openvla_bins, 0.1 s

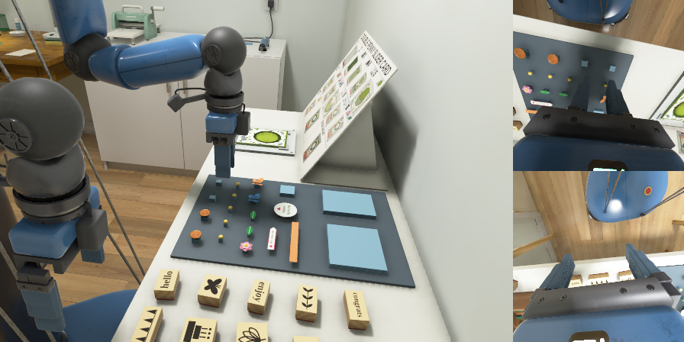R -229 141 440, -12 85 52, 6 -51 86, 94. L -62 -9 701, -4 86 52, 13 -51 85, 31. Base. Camera 1226, 4 -86 -52

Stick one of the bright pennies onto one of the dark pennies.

128 128 128 128 128 128 255 122 139 116 129 128 128 84 128 128 128
